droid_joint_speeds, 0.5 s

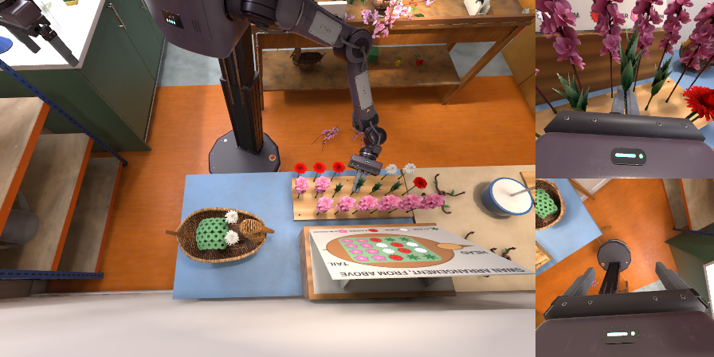R joints -18 146 48 112 -79 54 151, 401 -191 537, 0 -1 -100, 0 -100 1, 110. L joints -45 53 -7 51 44 47 82, 248 662 89, 95 1 -32, 0 -100 -3, 3. Torso joints 921. Base. Camera 659 493 960, -34 -16 -92, -39 92 -2

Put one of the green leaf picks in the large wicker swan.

[0.01, -0.01, 0.00, 0.01, 0.00, 0.00, 0.00, 0.00, -0.19, -0.03, 0.13, 0.16, 0.17, -0.02, 0.04, 1.00, 0.000, 0.000, 0.000, 0.000]
